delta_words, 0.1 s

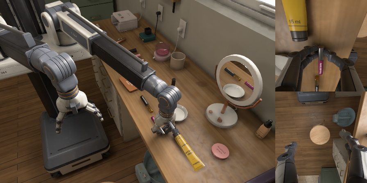R -215 552 419, 0 100 0, 91 0 41, 126, tips 0 -75 146, 12 74 147, -12 74 147. L 100 733 505, -2 99 10, -92 2 -40, 12, tips 0 15 145, 12 -15 146, -12 -14 147. Camera 1510, -1 69 72, 100 2 0

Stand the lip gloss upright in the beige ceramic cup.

R right 0 tipaway 0 L left 10 away 4 tipaway 0 close 12t500494498i500502499m500505499
